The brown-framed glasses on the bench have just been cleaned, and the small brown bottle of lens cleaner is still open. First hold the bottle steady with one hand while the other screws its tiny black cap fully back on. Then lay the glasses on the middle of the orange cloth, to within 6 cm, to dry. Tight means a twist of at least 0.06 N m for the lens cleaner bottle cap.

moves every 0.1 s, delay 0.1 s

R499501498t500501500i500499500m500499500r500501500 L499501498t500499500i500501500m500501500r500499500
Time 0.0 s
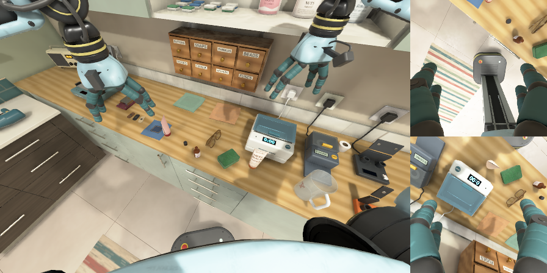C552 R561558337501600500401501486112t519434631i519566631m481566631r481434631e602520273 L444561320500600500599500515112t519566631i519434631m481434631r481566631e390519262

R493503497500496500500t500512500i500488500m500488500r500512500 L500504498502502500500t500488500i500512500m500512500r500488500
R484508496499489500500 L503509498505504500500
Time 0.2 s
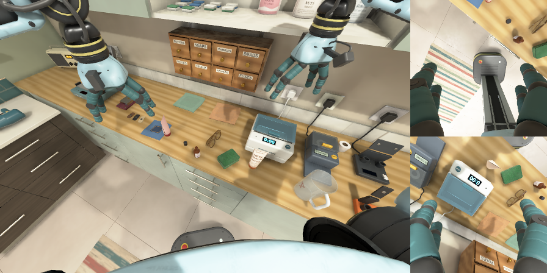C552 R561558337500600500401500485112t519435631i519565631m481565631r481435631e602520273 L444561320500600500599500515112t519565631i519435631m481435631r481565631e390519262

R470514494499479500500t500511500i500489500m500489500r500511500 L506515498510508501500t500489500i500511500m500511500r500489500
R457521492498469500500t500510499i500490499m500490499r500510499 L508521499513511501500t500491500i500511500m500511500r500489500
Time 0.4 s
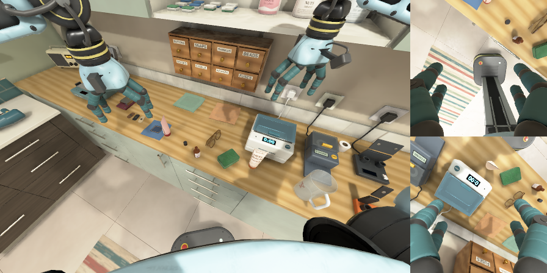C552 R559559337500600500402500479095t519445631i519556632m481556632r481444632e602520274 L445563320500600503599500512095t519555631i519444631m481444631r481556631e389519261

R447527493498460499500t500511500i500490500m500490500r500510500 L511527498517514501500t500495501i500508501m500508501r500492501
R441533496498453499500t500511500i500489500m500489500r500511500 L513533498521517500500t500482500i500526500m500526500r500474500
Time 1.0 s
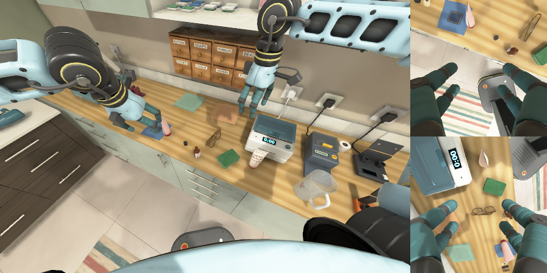C552 R534574337504600498440501420057t519465631i519538631m481538631r481462631e591519285 L451577321504594534599501486055t519538631i519467632m481467632r481533632e383524258

R443543512500445499500t500505500i500488500m500488500r500512500 L516543496526522492500t500510500
R443543514500445499500t500505500i500495500m500495500r500505500 L516544496525522491500e485532494
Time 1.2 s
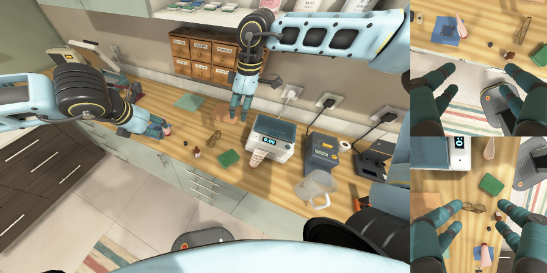C552 R525580339505600498466500406044t519472631i519532632m481532632r481468632e585520290 L454584321512588546597501475072t519546631i519457632m481457632r481543632e380528256

R443544515500445499500i500494500m500494500r500506500 L515544495525523489500e487534492
R442543516501445500500t500506499i500493498m500493498r500507498 L515544495524523488500e488539492
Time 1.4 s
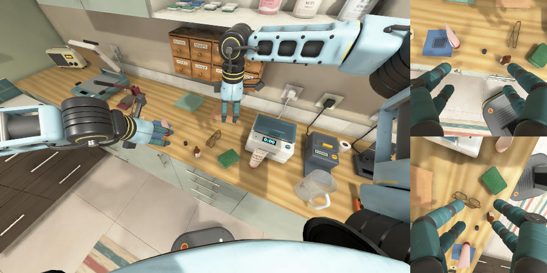C552 R517587341506600499495500400038t519473631i519528632m481528632r481472632e577522296 L457591321522580556593500464077t519547631i519454631m481454631r481546631e377534253

R442544515501446500500t500513496i500481494m500481494r500519494 L514544495524523487500
R442543515501446500500t500499500i500499500m500499500r500501500 L513545495523522486500
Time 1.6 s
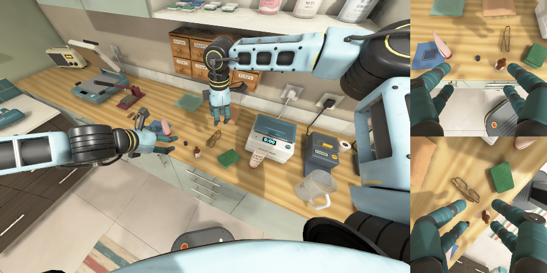C552 R508594344507600501524499403031t519477631i519524631m481524631r481476631e569525300 L460597321534571562588500453078t519547631i519453631m481453631r481547631e374539251

R447540513502451500500t500496501 L512543495520521486500e494559486
R453534511502457500500 L510539494517519487500e498565484
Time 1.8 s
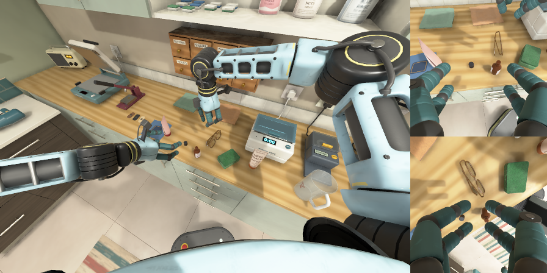C552 R500600347506600502551499414022t519480630i519518629m481518629r481482629e561530304 L463603321546559566582500442078t519547631i519453631m481453631r481547631e372547248

R459529509502464500500 L506535495514516488500e502567480
R461528508502466500500 L503534497513514489500e506562481
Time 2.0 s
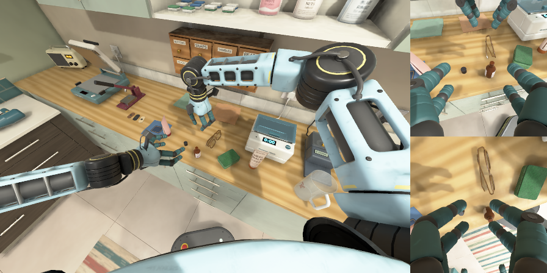C552 R492606349506600504569499428032t519476631i519524631m481524631r481476631e554534305 L466609320557550565575499434078t519547631i519453631m481453631r481547631e371557244

R457532508502462500500 L502535499513514487500e510554487
R454539508502460500500 L502537500513514486500
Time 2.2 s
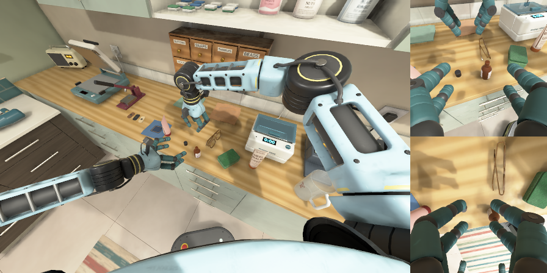C552 R486610351505600506581499442033t519475631i519524631m481524631r481476631e548538306 L467613320565542563569500428078t519547631i519453631m481453631r481547631e371566240

R459545507501464500500 L503535500513514485500
R469547505501472500500 L503531500511512487500
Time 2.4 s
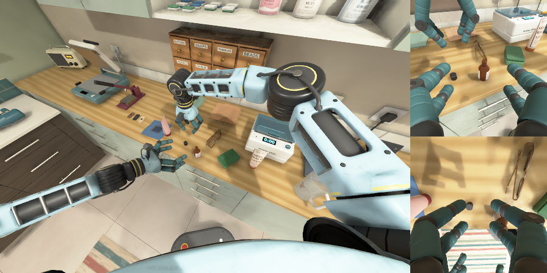C552 R479616352504600507592499461033t519475631i519524631m481524631r481476631e541542306 L468618321573533560563500422078t519547631i519453631m481453631r481547631e372573237

R481541502501483501500 L504524499508510489500e514520518
R492532500 L503518498506507492500e511512519
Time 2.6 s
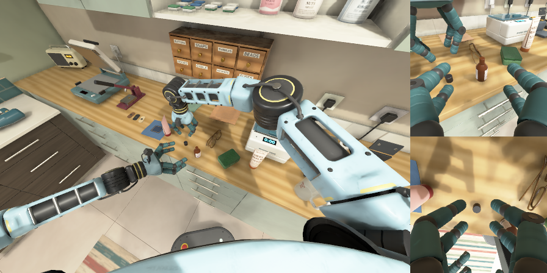C552 R475624353503600507597499475033t519475631i519524631m481524631r481476631e535548305 L469623321579524556558500418078t519547631i519453631m481453631r481547631e375579237

R498519499
hold
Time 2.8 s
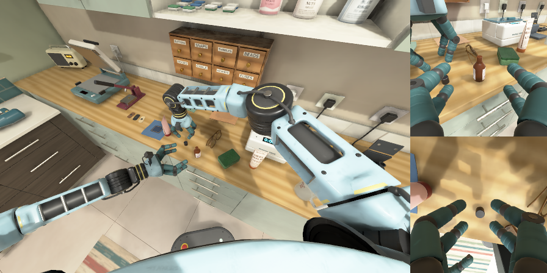C552 R473629354502600508598500479033t519475631i519524631m481524631r481476631e532552305 L470626321582519553554500416078t519547631i519453631m481453631r481547631e376581239

R499503498
R499501498501500500500
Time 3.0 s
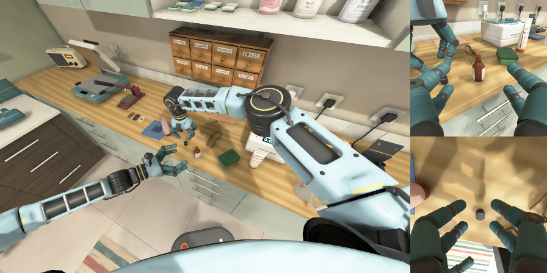C552 R473630354502600508598500480033t519475631i519524631m481524631r481476631e531553304 L469626321583517553554500416078t519547631i519453631m481453631r481547631e376581240

hold
hold
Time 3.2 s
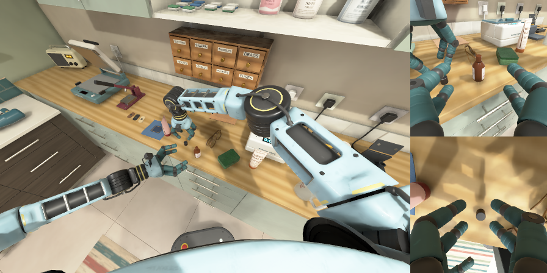C552 R473630354502600508598500480033t519475631i519524631m481524631r481476631e531553305 L469626321583517553554500416078t519547631i519453631m481453631r481547631e376581240

hold
hold
L499501497
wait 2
